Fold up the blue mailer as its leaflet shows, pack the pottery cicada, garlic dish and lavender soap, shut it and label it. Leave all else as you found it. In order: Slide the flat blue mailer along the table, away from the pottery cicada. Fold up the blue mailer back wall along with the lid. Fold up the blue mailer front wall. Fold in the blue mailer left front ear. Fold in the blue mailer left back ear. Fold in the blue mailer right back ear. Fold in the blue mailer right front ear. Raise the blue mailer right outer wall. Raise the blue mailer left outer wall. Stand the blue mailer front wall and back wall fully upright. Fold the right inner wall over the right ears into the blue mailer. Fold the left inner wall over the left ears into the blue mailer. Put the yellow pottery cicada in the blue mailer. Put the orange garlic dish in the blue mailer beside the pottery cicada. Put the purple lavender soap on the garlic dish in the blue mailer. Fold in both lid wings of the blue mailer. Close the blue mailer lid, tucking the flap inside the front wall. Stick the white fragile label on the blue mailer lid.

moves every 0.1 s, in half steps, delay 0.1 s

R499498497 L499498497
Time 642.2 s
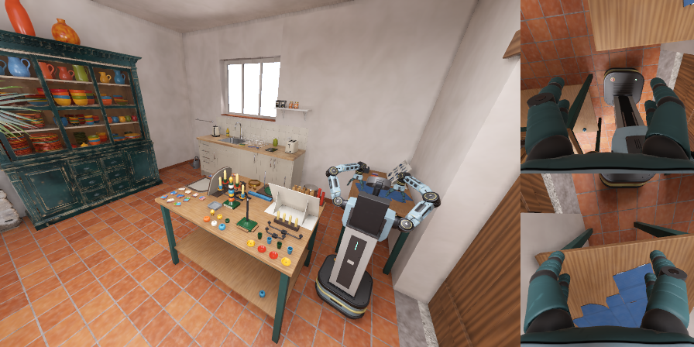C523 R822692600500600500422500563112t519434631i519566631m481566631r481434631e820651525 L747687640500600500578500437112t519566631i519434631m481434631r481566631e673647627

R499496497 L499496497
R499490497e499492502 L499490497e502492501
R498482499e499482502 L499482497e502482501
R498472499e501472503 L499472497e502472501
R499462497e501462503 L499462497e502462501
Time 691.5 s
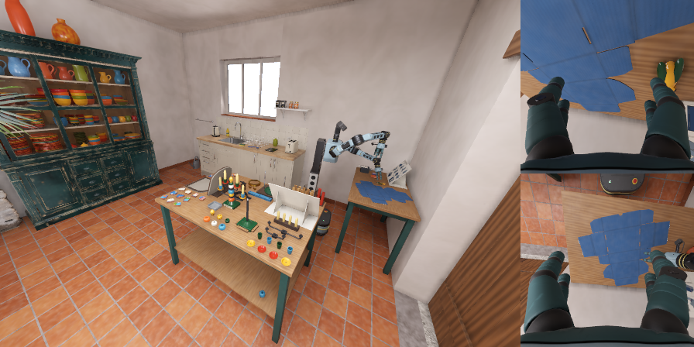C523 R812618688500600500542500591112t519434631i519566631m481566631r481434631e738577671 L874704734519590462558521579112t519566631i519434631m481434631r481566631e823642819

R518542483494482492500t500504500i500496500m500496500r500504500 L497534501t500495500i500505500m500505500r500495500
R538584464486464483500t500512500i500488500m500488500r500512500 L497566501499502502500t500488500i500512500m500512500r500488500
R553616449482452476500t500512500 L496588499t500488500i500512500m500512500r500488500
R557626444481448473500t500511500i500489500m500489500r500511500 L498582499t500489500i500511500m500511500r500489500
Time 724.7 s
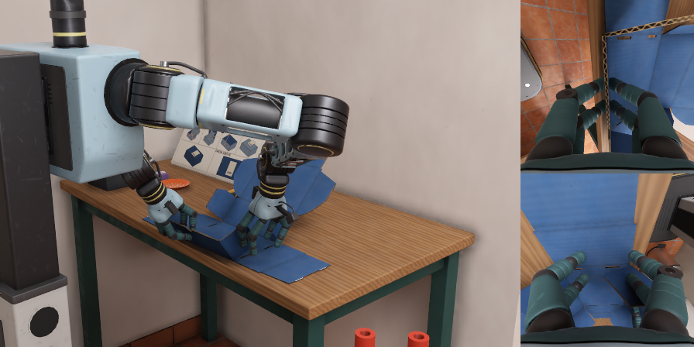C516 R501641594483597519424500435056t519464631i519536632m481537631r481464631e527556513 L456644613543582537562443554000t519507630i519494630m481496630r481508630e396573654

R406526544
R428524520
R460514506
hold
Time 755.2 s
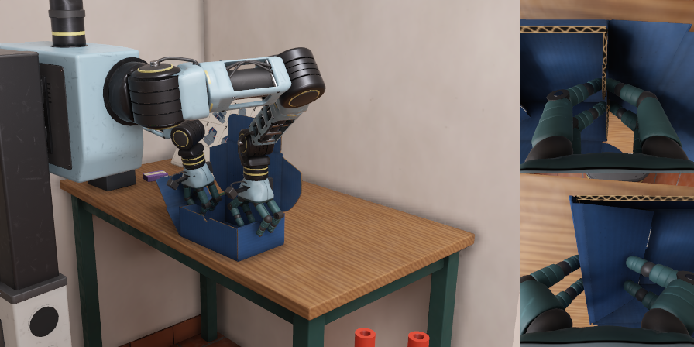C516 R499642609500600500430500571048t519465618i519529613m481529613r481464618e519542551 L465641646515598514431500573000t518503627i519489627m481494626r481508627e388563660

R508536490476500476500i500502502m500497498e468538546
R508528490480500478500t500501500i500499500m500499500r500501500e474536534
R508518490484500482500t500505499i500493497m500495499r500507499e480528524
R506512492m500496499e488518514
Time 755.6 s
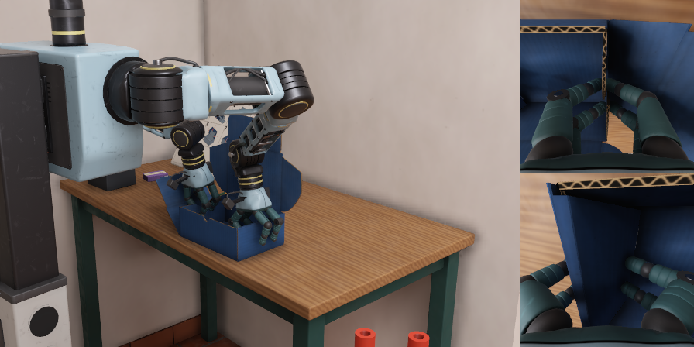C516 R501648608514598486431520570047t519465618i519528613m481526610r481464618e514549557 L465641646515598514431500573000t518503627i519489627m481494626r481508627e387564660

R506506492t500504499r500506498e496508504
R504502492498500498500t500504498i500496498m500498499r500505497e500504500
R504500494t500505496i500497497m500498498r500505495
R504500494t500504496r500505496
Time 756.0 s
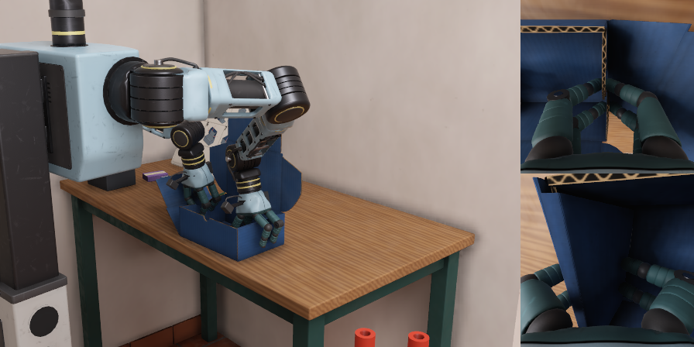C516 R502650606518597482432526569037t519470616i519523610m481522609r481471616e513551559 L465641646515598514431500573000t518503627i519489627m481494626r481508627e387564660

R504498494t500503496i500497497m500498498r500504496
R504498494i500497498m500498498
R504498494t500501499i500496499m500497499r500502498
R504500494t500501499m500497499
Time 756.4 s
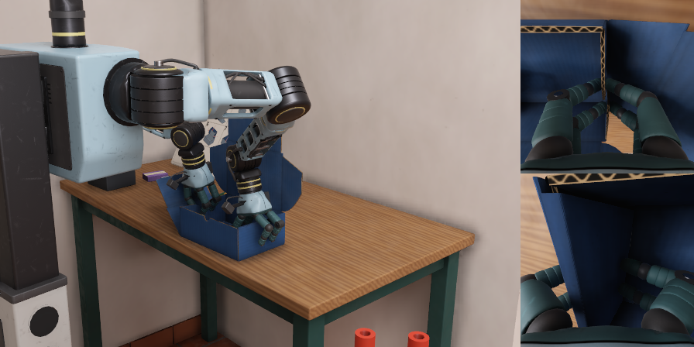C516 R503650606519596481432526569031t519475611i519522608m481522608r481477612e513551558 L465641646515598514431500573000t518503627i519489628m481494626r481508627e387564660

R504500494
hold
hold
Ri500497498
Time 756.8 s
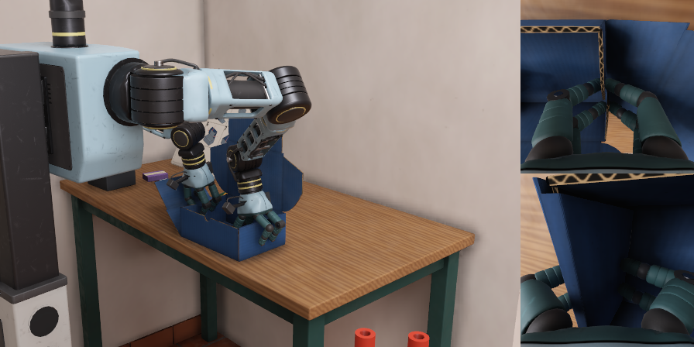C516 R503650606519596481432526569030t519476611i519522609m481521608r481477611e513551558 L465641646515598514432500573000t518503627i519489628m481493626r481507627e387564660

hold
hold
R498500500502500502500
R494502504504500504500
R494502504508500508500i500497499
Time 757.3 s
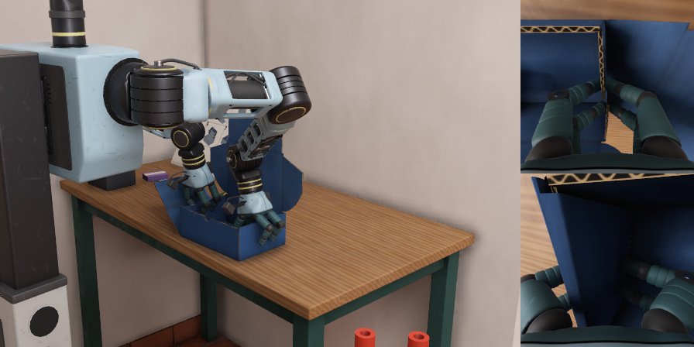C516 R503650606518597482432526569029t519476611i519521608m481521608r481477611e513551558 L465641646515598514432500573000t518503627i519489628m481493626r481507627e387564660

R496500504510500510500t500502498i500494499m500495499r500502498
R498500500514500512500
R500500500516500514500t500504497i500492498m500492498r500504496
R500500498516500516500i500493498r500505496
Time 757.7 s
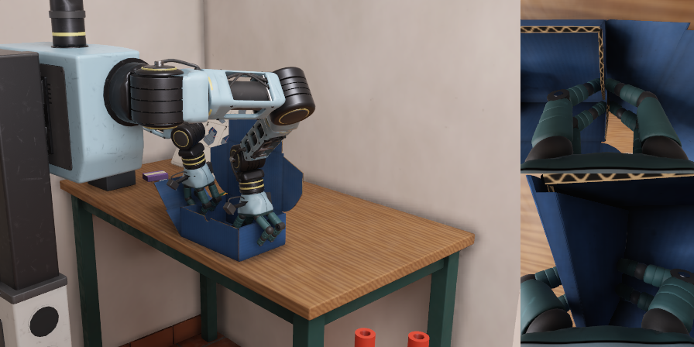C516 R502650606513598488431518570024t519477609i519518608m481517607r481478610e515551556 L465641646515598514431500573000t518503627i519489628m481493626r481507627e387564660

R500500498516500518500t500503498i500493498m500493498r500506496
R500500496516500518500t500503498i500493497
R502500496518500518500i500492496m500493496r500506497
R502500496518500516500t500503499i500492495m500492495r500506497
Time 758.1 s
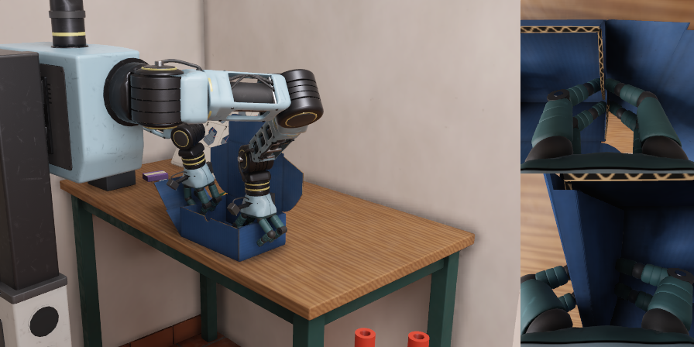C516 R502650607503600497430504571021t519479607i519516609m481515608r481479608e519551550 L465641646515598514431500573000t518503627i519489628m481493626r481507627e387564660

R502500496516500516500t500503499i500491494
R502500496512500512500t500503499i500490493m500491494r500506498
Rt500503499m500491494r500506498
Rm500491493
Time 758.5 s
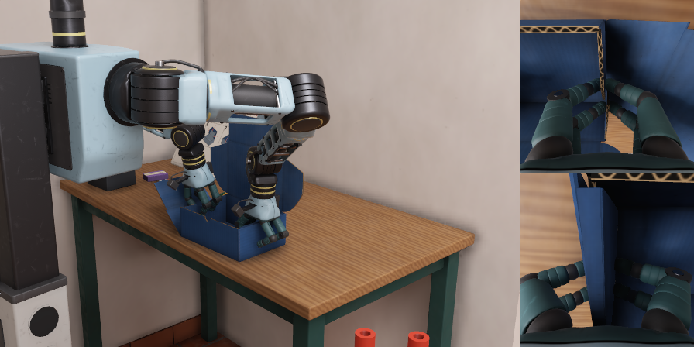C516 R502651607495600505430492571016t519481607i519514608m481514608r481481606e522552543 L465641646515598514432500573000t518503627i519489628m481493626r481507627e387564660

Ri500491493
Rt500503498m500492493r500505499
Ri500492493m500492493r500505499
Rt500503498i500492493r500505499
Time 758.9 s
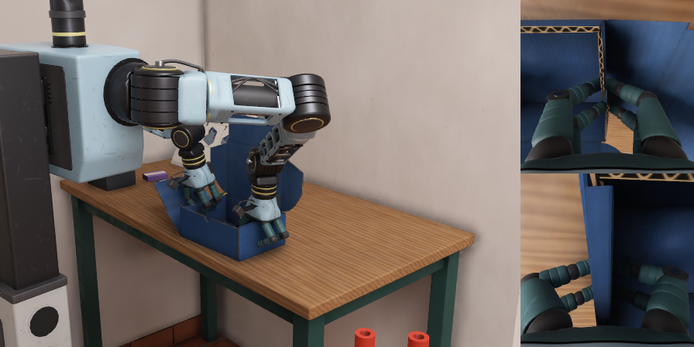C516 R502651607494600506430492571012t519482607i519511607m481510606r481483606e522552543 L465641646515598514431500573000t518503627i519489628m481493626r481507627e387564660

Rm500493494r500505499
Rt500503497r500506498
Rt500503497m500494494
Rt500504497i500494494m500494494r500506498
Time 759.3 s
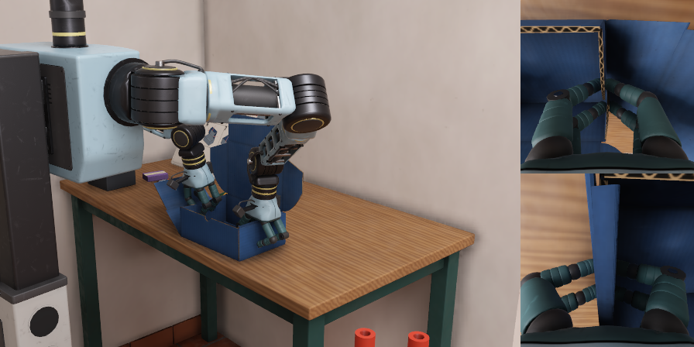C516 R502651606494600506430492571008t519484607i519508605m481508605r481485605e522552542 L465641646515598514431500573000t518503627i519489628m481493626r481507627e387564660

Ri500494494
Ri500494494m500494495
Rt500508495i500489493m500490494r500511497
R498498500498498498500t500508496i500490494m500491495r500509498
R500498498496498496500t500505498i500494497m500494497r500506500
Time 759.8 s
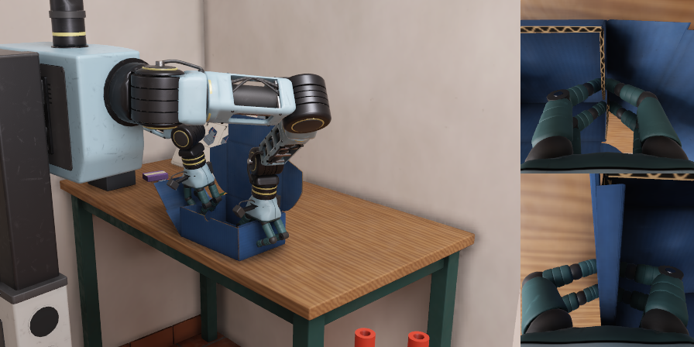C516 R502651606494600506430491571004t519486606i519506604m481506604r481486606e522552542 L465641646515598514431500573000t518503627i519489628m481493626r481507627e387564660

R500500498492500492500t500503499i500495497m500496498r500504501
R500504498490500492500t500502499i500496498m500497498r500503501
R500510498492500492500t500502499i500497498m500497498r500502501
R500516498494500494500i500498498m500498498r500501500
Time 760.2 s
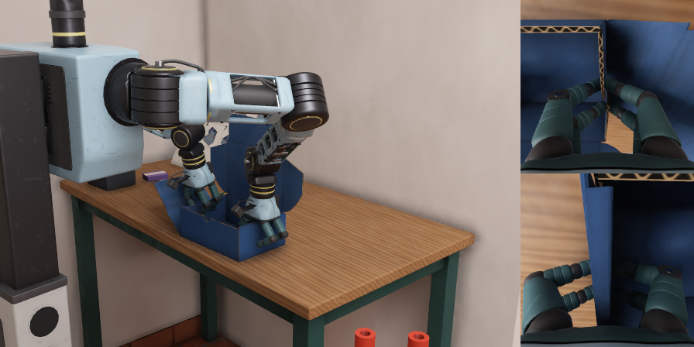C516 R503651606498600502430497571005t519485608i519506606m481506605r481485608e521552545 L465641646515598514431500573000t518503627i519489628m481493626r481507627e387564660

R500522498t500501499m500499499
R500526498i500499499
R500530498i500499501m500500501
R500528498t500501500i500500502
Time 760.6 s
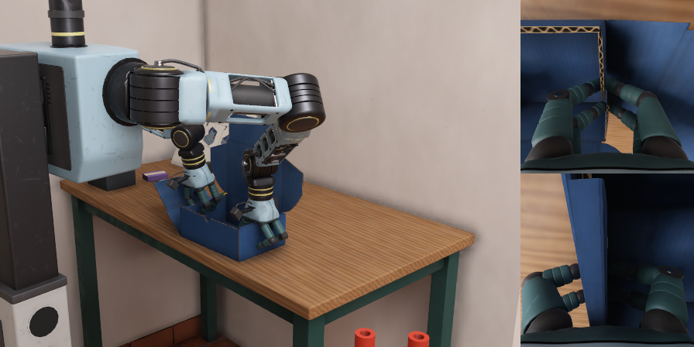C516 R503653606500600500430500571005t519485607i519506604m481506604r481484608e520553547 L465641646515598514431500573000t518503627i519489628m481493626r481507627e388564660

R500524498m500500502r500503498
hold
hold
hold
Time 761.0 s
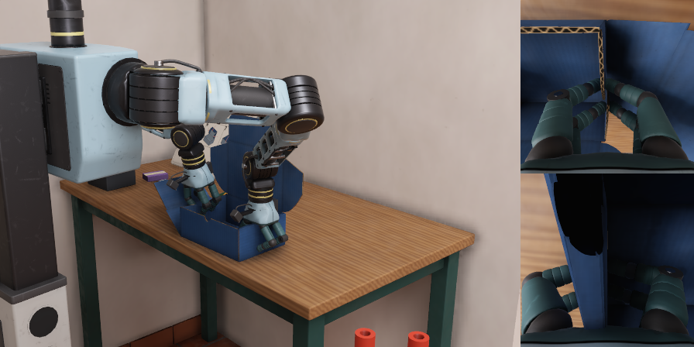C516 R503654606501600500430500572006t519485607i519507606m481507606r481485607e520554547 L465641646515598515431500573000t518503627i519489628m481493626r481507627e388564660

hold
R498506496r500502499
R498492496t500501500r500501500
R498492498t500499500i500501500m500501500r500499500
Rt500497500i500503500m500503500r500497500
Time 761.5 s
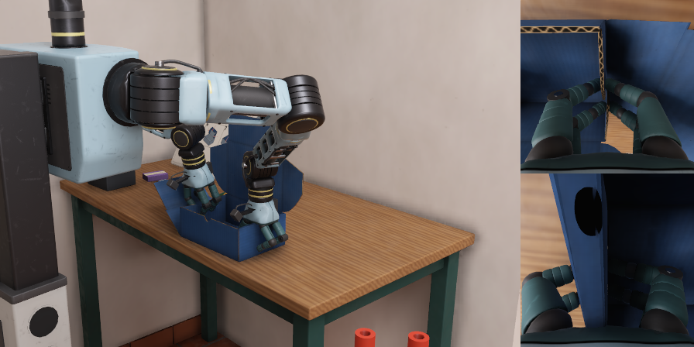C516 R503654606501600500430501571006t519484607i519507606m481507607r481484607e520553547 L465642646515598514431500573000t518502627i519489628m481493626r481507627e388564660

R500498498t500495500i500505500m500505500r500495500
R500504498t500487506i500520504m500518504r500486506
Rt500483513i500528513m500527513r500479515
Rt500484511m500524512r500485511
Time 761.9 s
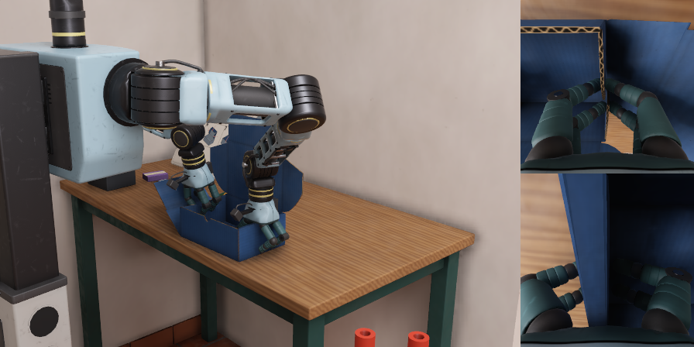C516 R503654606500600500430500571027t519475611i519518609m481517609r481476611e520553547 L465641646515598514431500573000t518503627i519489628m481493626r481507627e387564660

Rm500516508r500490506
Ri500507503m500508503
R498504500i500506502m500508502
Rt500499500i500506502m500508502
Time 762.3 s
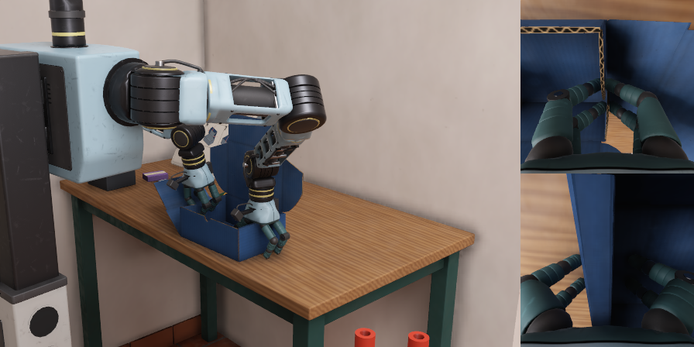C516 R503653606500600500430500572055t519463620i519534618m481533618r481463620e520553546 L465641646515598515431500573000t518503627i519489628m481493626r481507627e387564660

Ri500507502m500508502 L498502500t500494497i500507498m500506498r500495498
Ri500507502m500508502 L498498500t500501500i500501500m500501500r500501500
Ri500507502m500507502 L498478500t500502500i500498500m500498500r500502500
Ri500507502m500507502 L498446500t500504500i500496500m500496500r500504500
